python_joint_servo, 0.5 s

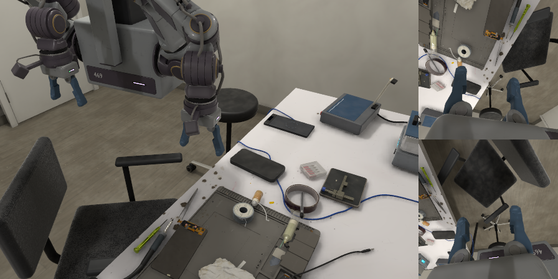R joints 148 -6 69 89 61 -58 9, 309 33 279, 0 0 -100, 0 -100 0, 72. L joints 152 -11 -59 118 -45 -46 -20, 289 389 228, 0 0 -100, 0 -100 0, 72. Torso joints 387. Base. Camera 789 644 629, -74 -35 -57, -42 91 -1
right.servo_j([2.585, -0.109, 1.208, 1.547, 1.070, -1.016, 0.163])
right.gripper.move(0.072)
left.servo_j([2.661, -0.195, -1.037, 2.066, -0.782, -0.808, -0.341])
left.gripper.move(0.072)
torso.move(0.387)
base.move(0.000, 0.000, 0.000)

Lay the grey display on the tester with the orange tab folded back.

right.servo_j([2.585, -0.108, 1.208, 1.547, 1.070, -1.015, 0.163])
left.servo_j([2.660, -0.195, -1.036, 2.064, -0.782, -0.809, -0.338])
base.move(0.031, -0.017, 0.246)
